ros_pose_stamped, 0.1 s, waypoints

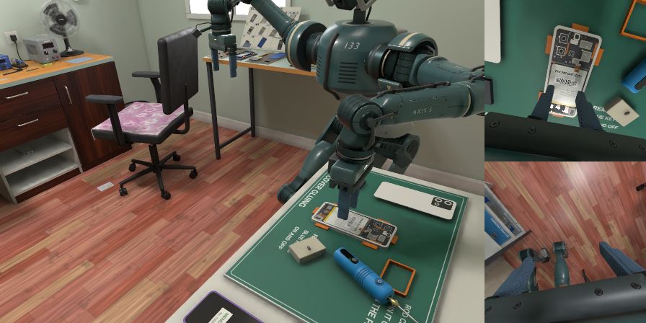R 398 -251 193, 0 0 -100, 0 -100 0, 110. L 495 413 49, 0 1 -100, 94 35 0, 37. Base. Camera 967 781 492, -45 -75 -49, -84 54 -5
right_pose: {position: {x: 0.3981, y: -0.2515, z: 0.1932}, orientation: {x: -1.000, y: 0.000, z: 0.000, w: 0.001}}
right_gripper: {position: 0.1100}
left_pose: {position: {x: 0.4949, y: 0.4131, z: 0.0488}, orientation: {x: -0.571, y: -0.821, z: -0.002, w: 0.001}}
left_gripper: {position: 0.0370}
base: {forward: 0.0000, left: 0.0000, turn_left: 0.000}

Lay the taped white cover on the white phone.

right_pose: {position: {x: 0.3981, y: -0.2515, z: 0.1931}, orientation: {x: -1.000, y: 0.001, z: -0.001, w: 0.001}}
left_pose: {position: {x: 0.4643, y: 0.4209, z: 0.0488}, orientation: {x: -0.572, y: -0.820, z: -0.004, w: 0.002}}
left_gripper: {position: 0.0770}
base: {forward: 0.0003, left: -0.0005, turn_left: -0.001}
